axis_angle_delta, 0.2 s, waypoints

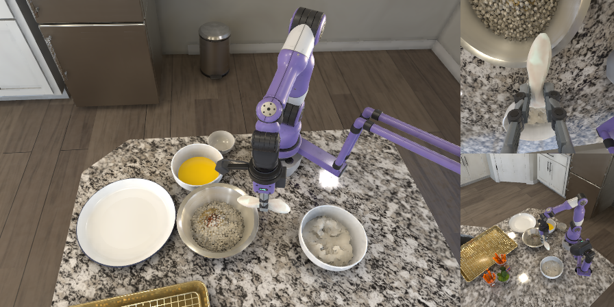R 215 94 1044, -5 10 -99, -87 -50 -1, 16. Camera 565 249 1688, -50 -37 -79, -64 77 4

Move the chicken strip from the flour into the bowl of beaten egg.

position: 0.6 -5.1 0.1; rotation: -0.98 -0.18 0.00 0.7; gripper: 1.5
